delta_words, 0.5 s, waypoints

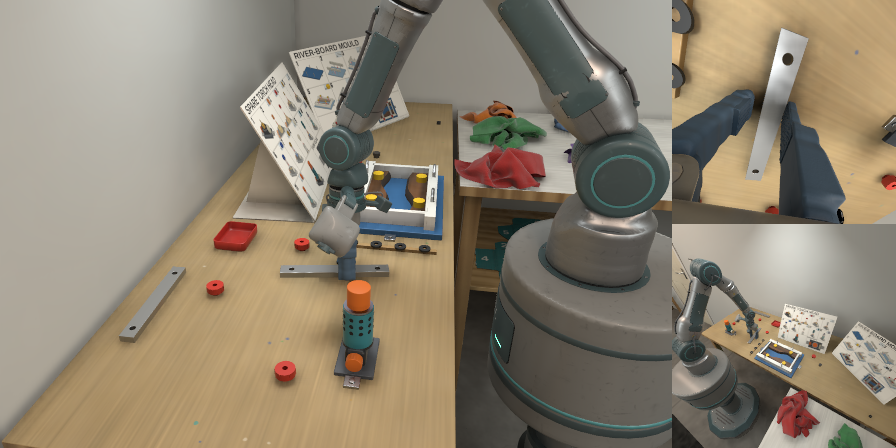R 18 586 885, 0 99 -10, 1 -10 -99, 38. Base. Camera 598, 0 48 88, 100 0 0

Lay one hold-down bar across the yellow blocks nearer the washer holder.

R down 1 away 1 close 38 B500500500
